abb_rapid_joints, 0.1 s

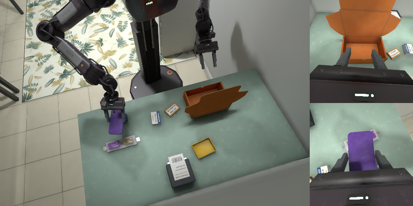R joints -9 72 -13 113 -44 -45 -61, 465 -412 157, 50 -23 -84, -46 -89 -3, 71. L joints -32 38 -18 135 8 -37 -156, 427 156 213, 81 -22 -54, -26 -96 0, 54. Torso joints 836. Base. Camera 889 -330 1070, -41 14 -90, 43 90 -6
T_ROB_R: MoveAbsJ [-8.8,72.0,-12.7,113.0,-43.7,-45.1,-61.2], vmax, fine, tool0;
T_ROB_R: g_MoveTo 71.4;
T_ROB_L: MoveAbsJ [-32.0,38.4,-17.7,134.5,8.4,-37.2,-156.3], vmax, fine, tool0;
T_ROB_L: g_MoveTo 54.2;
Set_torso [835.8];
Set_base [0.0,0.0,0.0];

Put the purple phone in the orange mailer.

T_ROB_R: MoveAbsJ [-9.3,72.8,-15.0,117.5,-40.1,-43.6,-67.2], vmax, fine, tool0;
T_ROB_R: g_MoveTo 61.6;
Set_base [0.2,0.1,0.0];
